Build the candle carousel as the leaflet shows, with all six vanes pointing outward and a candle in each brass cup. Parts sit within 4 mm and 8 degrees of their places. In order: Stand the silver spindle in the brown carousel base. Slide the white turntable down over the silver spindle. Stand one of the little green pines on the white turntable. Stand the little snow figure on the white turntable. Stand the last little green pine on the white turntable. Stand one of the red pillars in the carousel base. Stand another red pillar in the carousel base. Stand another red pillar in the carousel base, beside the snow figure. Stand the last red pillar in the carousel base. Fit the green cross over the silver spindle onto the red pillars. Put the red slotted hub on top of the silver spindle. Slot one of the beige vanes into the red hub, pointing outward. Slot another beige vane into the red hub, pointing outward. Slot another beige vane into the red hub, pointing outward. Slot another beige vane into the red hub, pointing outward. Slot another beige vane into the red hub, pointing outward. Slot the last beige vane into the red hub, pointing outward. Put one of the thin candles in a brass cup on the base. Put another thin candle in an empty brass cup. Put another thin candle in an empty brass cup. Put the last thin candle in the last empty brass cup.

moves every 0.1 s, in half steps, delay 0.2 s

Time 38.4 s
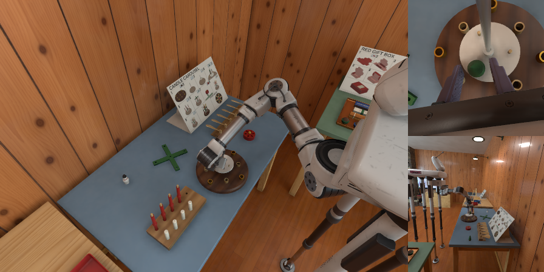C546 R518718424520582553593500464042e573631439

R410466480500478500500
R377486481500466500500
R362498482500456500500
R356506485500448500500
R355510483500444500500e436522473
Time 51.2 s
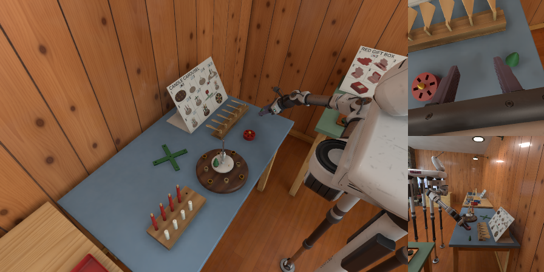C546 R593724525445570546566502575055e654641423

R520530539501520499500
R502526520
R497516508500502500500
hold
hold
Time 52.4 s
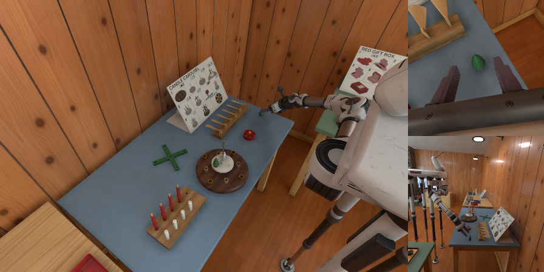C546 R598734536454569555578502563055e647648428

R487546518501500499500
R488538514
R491524508
hold
hold
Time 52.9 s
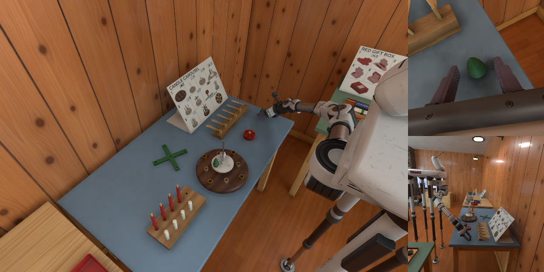C546 R595744540454569555578502563055e641659432

hold
R500500500500500500460
R500500500500500500460
R500500500500500500460
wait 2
R500500500500500500471
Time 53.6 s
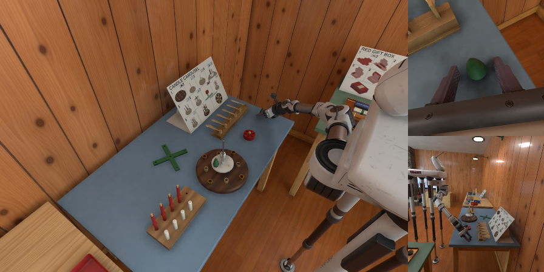C546 R595744540454569556578501563042e641659432

hold
hold
R500488500
R501468501
R501452501
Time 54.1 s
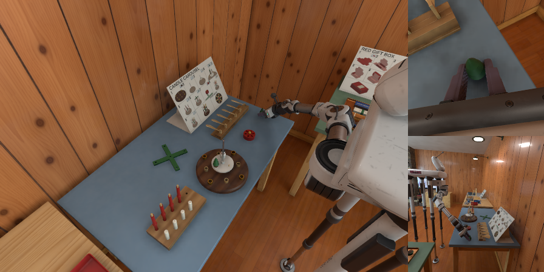C546 R595744540454569556578501563028e641658432

R500450500
R500462500
hold
hold
hold
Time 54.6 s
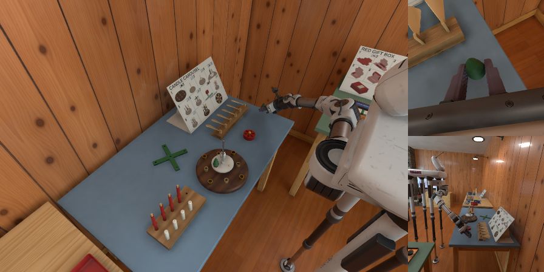C546 R595734540454569556578501563028e643650431

R500500500
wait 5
R487492477500496500500
R473484451500492500500
R458478421500486500500e558486459
R449480399499480499500e559488458
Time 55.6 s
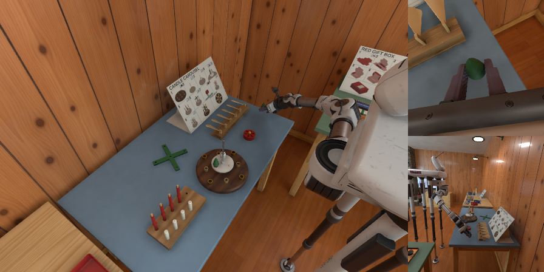C546 R593734537453569555577501564028e645647430

R440480384500474500500e552476459
R434478375500468500500e539458463
R433484374497464500500e532474470
R432486372497462500500e531480468
R433486371499460499500e526490472
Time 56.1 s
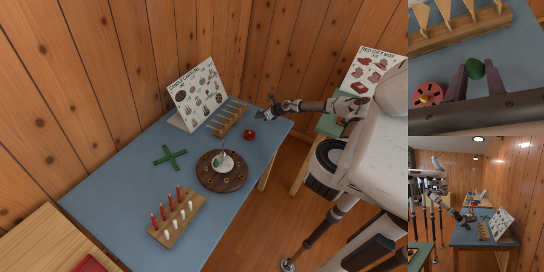C546 R580729511444570545563500578028e656640420

R433486368500460500500e523494475
R433484371500458500500e518494481
R433486371499458499500e515496486
R433488371499458499500e507498493
R433486371499460499500e496488501
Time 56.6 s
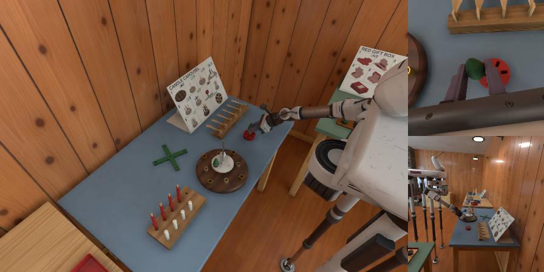C546 R563725479433570524533500594028e661636415

R436490371499462499500e484482509
R434488372500464500500e477476516
R434488378500466500500
R437490384499470501500
R443492399499478499500
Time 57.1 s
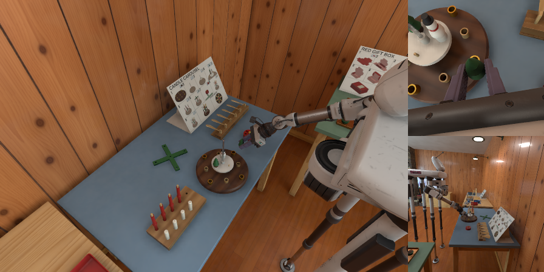C546 R545721444430571500499499600028e657630418

R453494418499484499500
R461496444500488500500
R470500462
R482500481500496500500
hold
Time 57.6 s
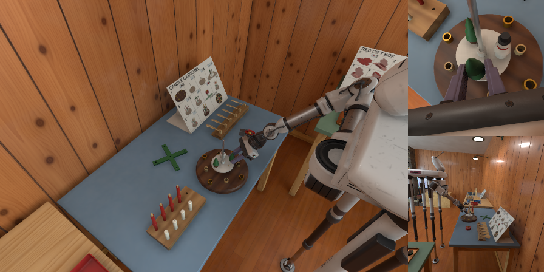C546 R533720426431571490485500599028e643620425

hold
hold
R500500500
hold
hold
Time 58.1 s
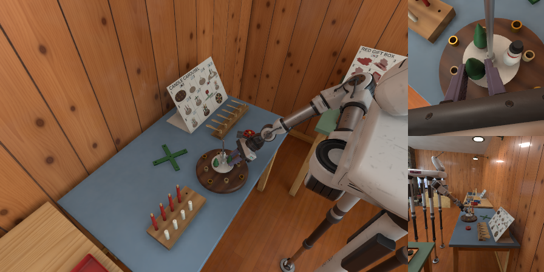C546 R532720425431572489484500599028e641619426

hold
R500514500
R499524501
R499526501
R499520501
R501516499
R501514499
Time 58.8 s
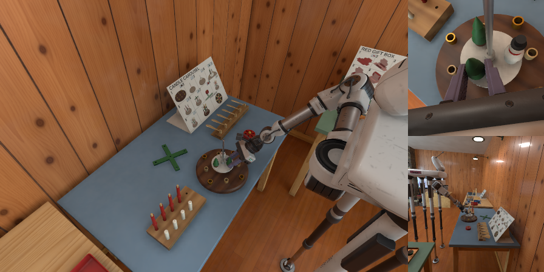C546 R532725425431572489484500599028e639621428

hold
R500504500
hold
hold
hold
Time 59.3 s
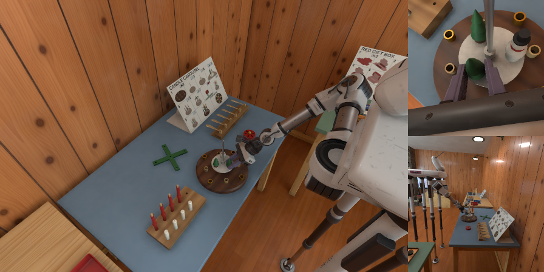C546 R532727425431572489484500599028e638622429

hold
R500500500500500500515
hold
hold
hold
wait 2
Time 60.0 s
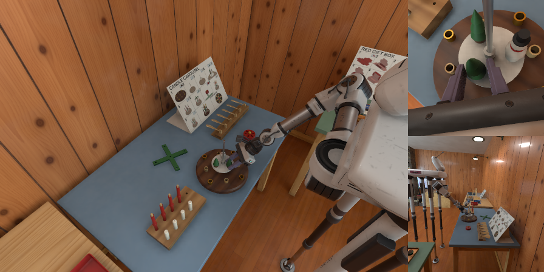C546 R532727425431572489484500599043e638622429

R504488502
R514466503e543500473
R524446505500500500492
R530434502500498500500
R525432479502482496500
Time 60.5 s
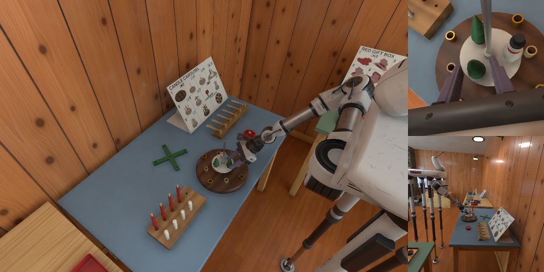C546 R535721425431572489484500599043e645622424

R514434442502458490500
R498442414505438485500
R486454401508426482500e461500531
R476466402510420482500e436514555
R469472411513416485500e415522567
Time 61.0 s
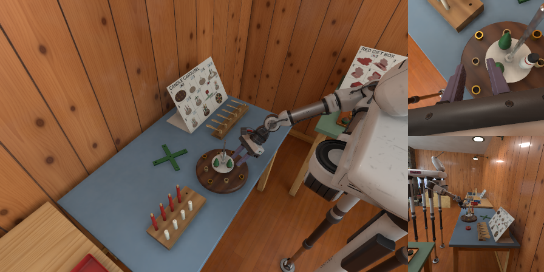C546 R537705408450580466444499583035e649620420

R464476424516416485500e390512570
R461478432519416488500e368492561
R456480439521414491500e353486551
R451482445521412494500e349512547
R443482455523412498500e346522535
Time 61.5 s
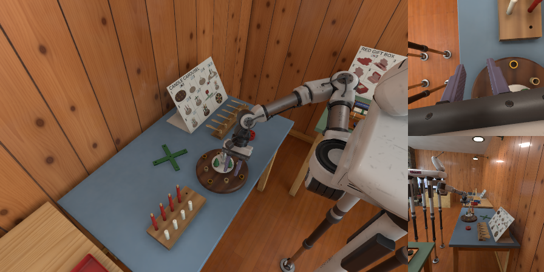C546 R529700392485589457405499531035e622621435

R437486463523412501500e347512518
R430486470524412505500e347494498
R423488474524410508500
R413488481524408513500
R404490489521406516500
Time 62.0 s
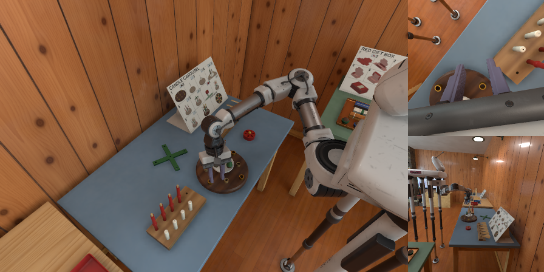C546 R512696382512596475411499455035e584623439

R394494496516408520500
R385502504512410522500
R389512511509420521500
R405524516507436519500
R433534514504456513500
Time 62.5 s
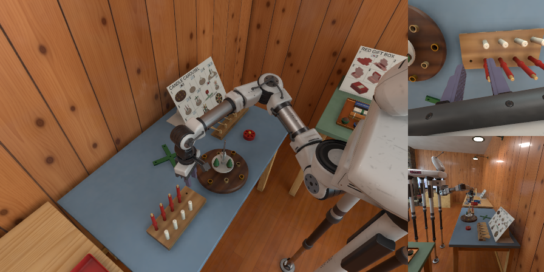C546 R484696382505600498474499404035e558626432

R464540509501476507500
R489532505501490504500
R499518501500498503500
hold
hold
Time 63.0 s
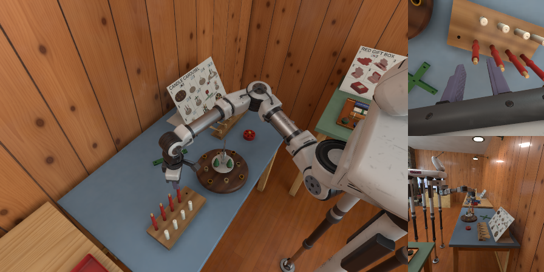C546 R477703383500600499490499401035e553631430

hold
R501520501
R503538503
R501552501
R500550503
R500542500
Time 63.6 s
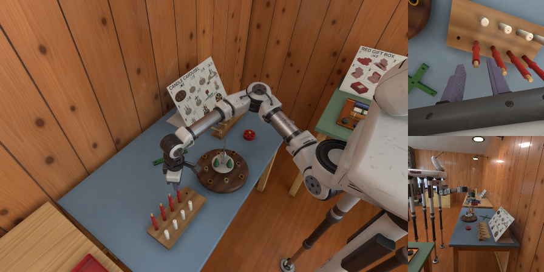C546 R477707384500600499489499401035e553634431

R500534500
R500520500
hold
hold
R500500500500500500466
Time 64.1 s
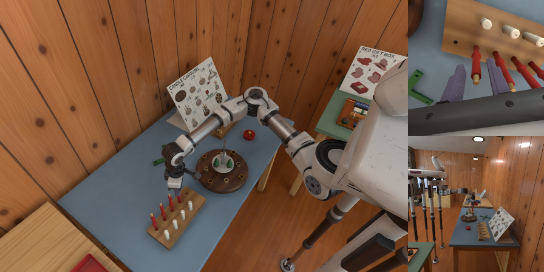C546 R477716384500600499489499401035e552638431

hold
hold
hold
hold
hold
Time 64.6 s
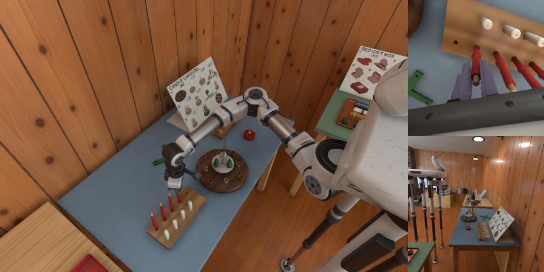C546 R477716384500600499489499401013e552638431

R500496500
R500486500
R500472500
R500460500
R500454500
R500460500
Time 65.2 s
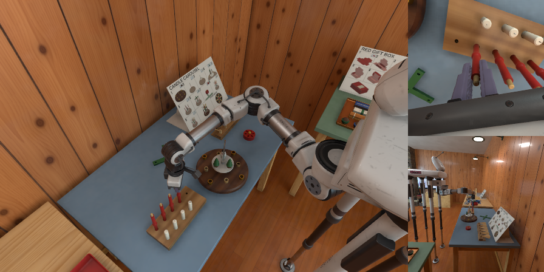C546 R477711384500600499489499401013e552635431

R500470500
R500482500
hold
hold
hold
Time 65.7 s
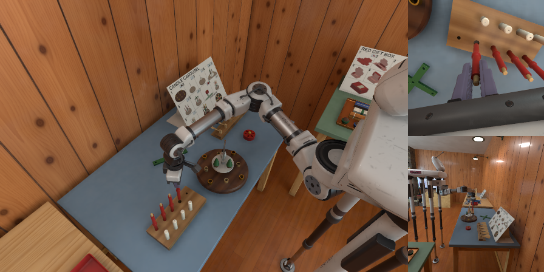C546 R477705384500600499489499401013e553632431

R514492517
R529484539
R546480566
R557482581
R565488595e595498534
R571492601e604502531
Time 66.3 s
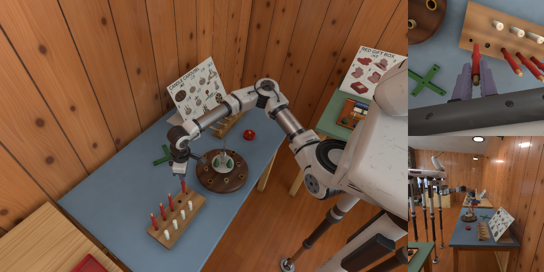C546 R487701398500600499489499401013e565630436

R572496603
R567498597
R558504582
R548508568
R534514548
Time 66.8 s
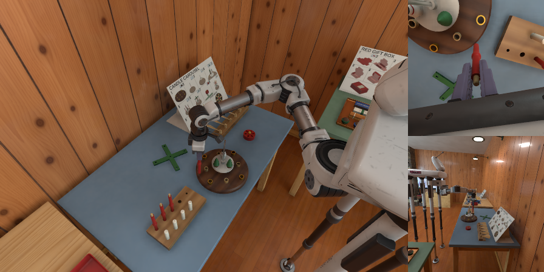C546 R502700419499600499489499401013e589630441

R520518530
R510514513
hold
hold
hold
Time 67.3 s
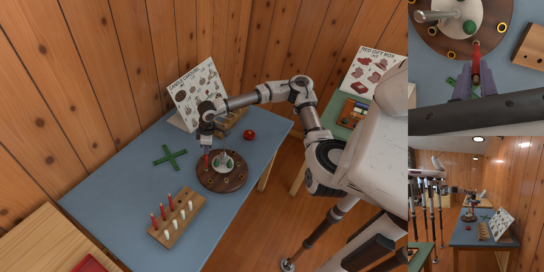C546 R507703426500600499489499401013e595632442

hold
R500510500
R500518500
R501520499
R500514500
R500512500
R500510500
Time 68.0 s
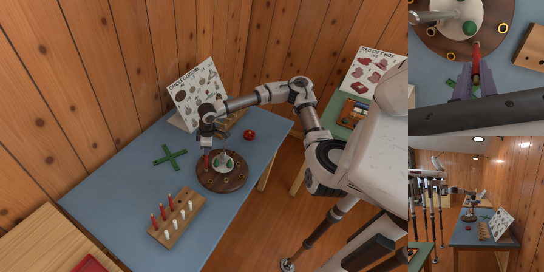C546 R507707426500600499489499401013e595633442

R500506500
hold
hold
R500510500
R500516500
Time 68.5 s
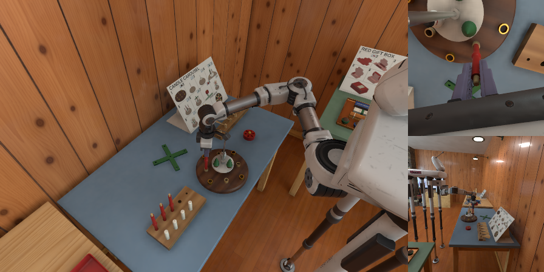C546 R507708426500600499489499401013e595634442

R500514500
R500506500
hold
hold
hold
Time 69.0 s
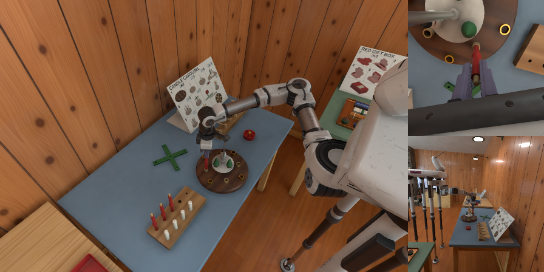C546 R507710426500600500489499401013e594635443

R500500500500500500517
hold
hold
hold
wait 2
R500486500
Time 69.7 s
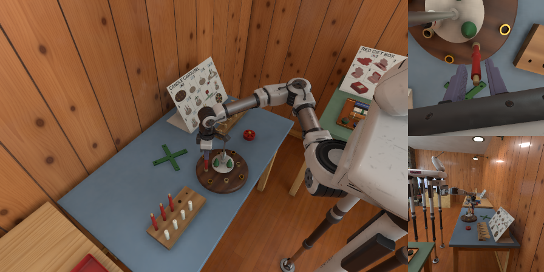C546 R507710426500600500489500401030e594635443

R500462500
R499442496500500500504
R492434488
R474444464
R450462432
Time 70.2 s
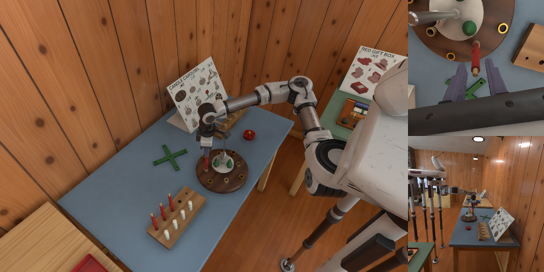C546 R507701425500600500489499401030e595630442

R431482403
R424492390
R421496387
R421500387
R423504389
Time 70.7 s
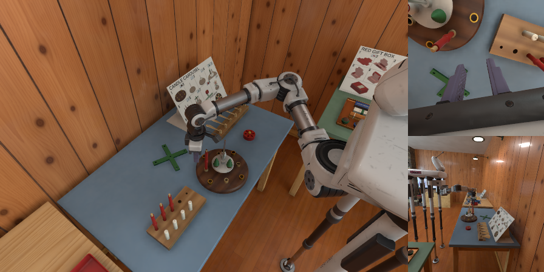C546 R493695406500600500489500401034e573626438

R424510393
R432514402
R442518418
R458524441
R478530468
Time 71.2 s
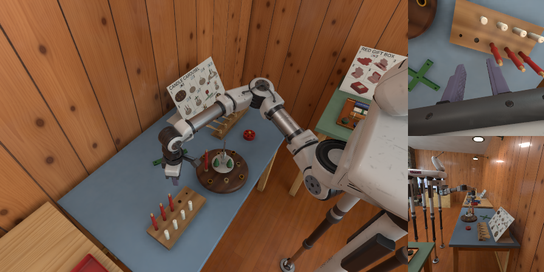C546 R473698378501600499489499401034e548628426

R492526488
R499516499
R500504500
hold
hold
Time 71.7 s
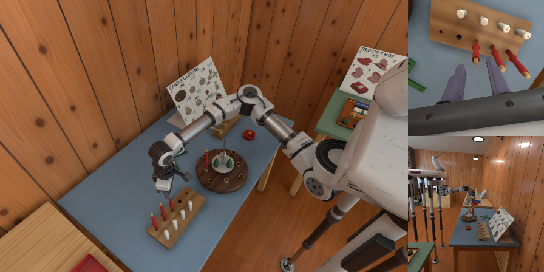C546 R470703373500600499489499401034e543631424

hold
R500520500
R500540500
R501552501
R501548501
R500542500
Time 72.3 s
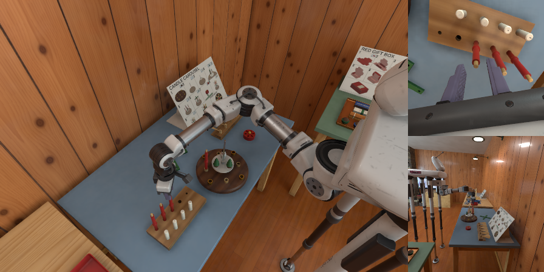C546 R470709373500600499489499401034e543633424

R500534500
R500520500
hold
R500500500
R500500500500500500466
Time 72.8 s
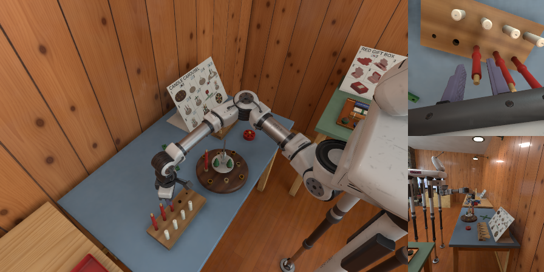C546 R470716374500600499489499401034e542637424

hold
hold
hold
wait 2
R500498500
R500486500
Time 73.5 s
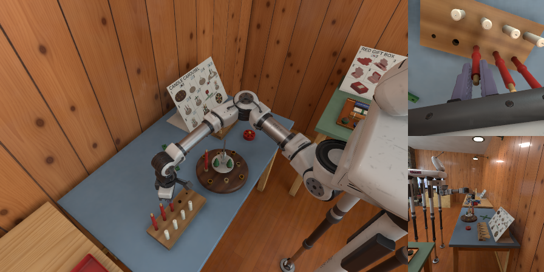C546 R470716374500600499489499401013e542637424

R500472500
R500460500
R500456500
R500460500
R499468501
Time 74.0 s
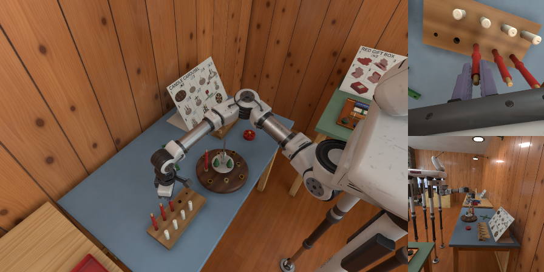C546 R470710373500600499489499401013e543633424

R500482500
Re503504503
hold
hold
R500500500
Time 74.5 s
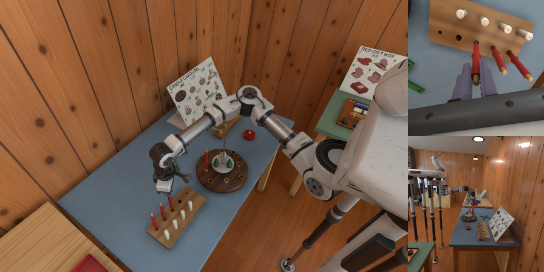C546 R470705374500600499489499401013e543632424

R513496507500502500500
R532490519500506500500
R558484536500512500500
R583482551500518500500
R602486561500524500500
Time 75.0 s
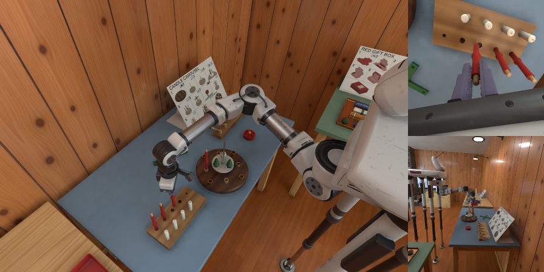C546 R476703377500600499485499401013e549630428

R613488567499530499500
R618492570499532499500
R618494570500534497500
R617498568500534497500
R614500566500532497500
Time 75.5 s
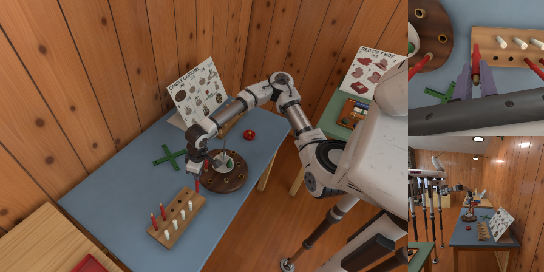C546 R503700393499600499461499408013e580624438

R604504561499526499500e632498502
R588506552500520500500e611502495
R568512540500514500500e582506491
R547516527501510499500e554506493
R526514516e527506497
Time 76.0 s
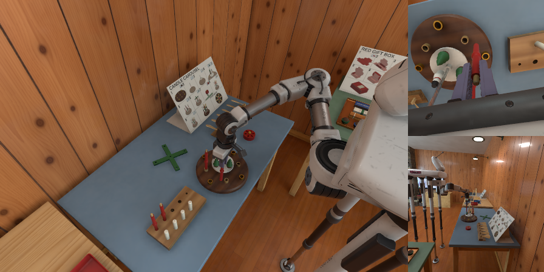C546 R528702408499600499442499418013e610623439

R511508506
hold
hold
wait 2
R500510500
R501520501
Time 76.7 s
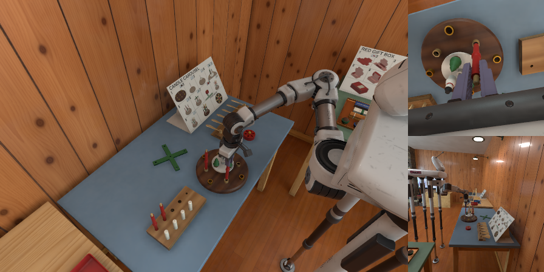C546 R531703409500600500441500419013e613624438

R501522501
R500514500
R500510500
R500510500
hold
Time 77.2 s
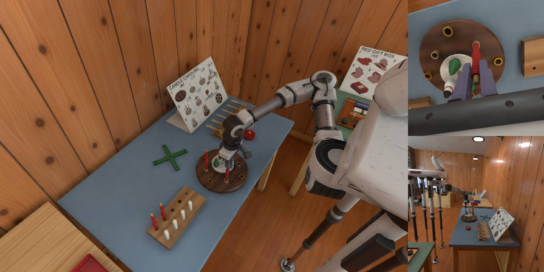C546 R531707409500600500441500419013e613625439

hold
hold
R500508500
R500516500
R500516500
hold
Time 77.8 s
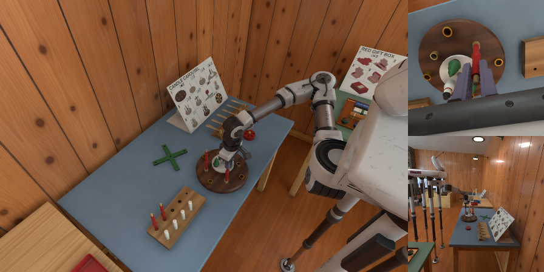C546 R531709409500600500441500419013e612627439

R500500500
hold
hold
R500500500500500500517
hold
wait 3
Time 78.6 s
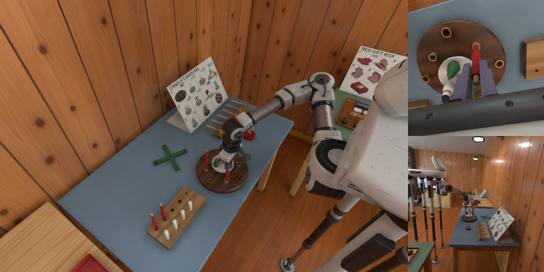C546 R531710409500600500441500419020e612627439

hold
R500488500
R500466500
R499446499500500500504
R494434497
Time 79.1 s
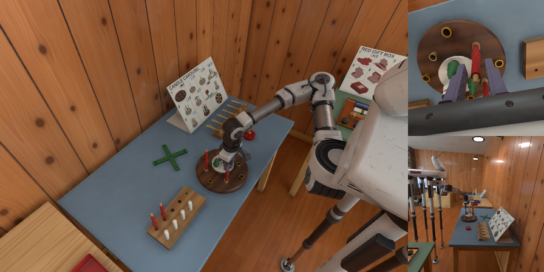C546 R531706409500600500441500419034e613626439

R475438485e480478497
R443452463e436510514
R414470441e391520518
R399484431
R395490429
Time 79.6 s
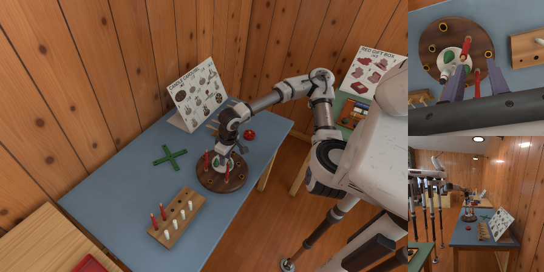C546 R518694401500600499441500419034e602624440

R393494428
R393498428
R395502426
R393504428
R393506428
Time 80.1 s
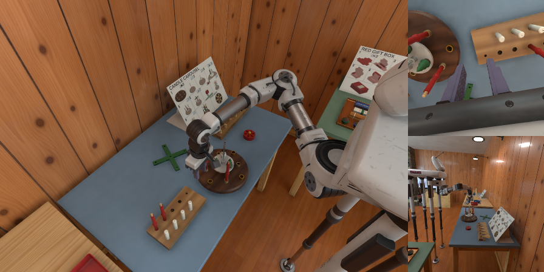C546 R494693385501600499441500419034e568623435

R395510429
R400514432
R413520439
R428526453
R451532469
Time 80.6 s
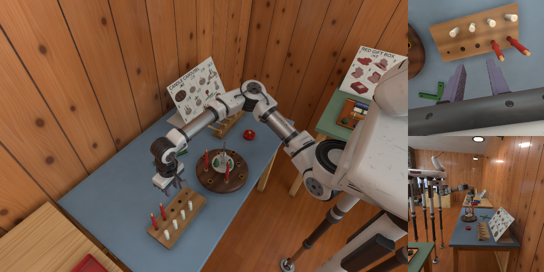C546 R469696367501600499441500419034e541626421

R474536487
R492528497
R499516501
hold
hold
